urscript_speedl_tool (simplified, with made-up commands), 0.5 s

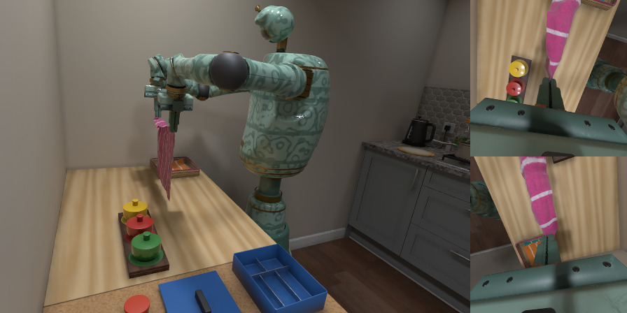R -316 205 1224, 7 98 -16, -91 0 -41, 1. L -199 207 982, -7 98 16, 88 -2 47, 2. Base. Camera 537, 3 28 96, 99 -10 0

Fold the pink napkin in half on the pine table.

right: speedl(in_tool([-0.005, -0.004, 0.027, 0.00, -0.02, 0.15]), a=5)
right: rq_move(254)
left: speedl(in_tool([-0.006, 0.004, 0.027, 0.01, 0.00, -0.15]), a=5)
left: rq_move(243)
set_base([0.000, 0.000, 0.000])
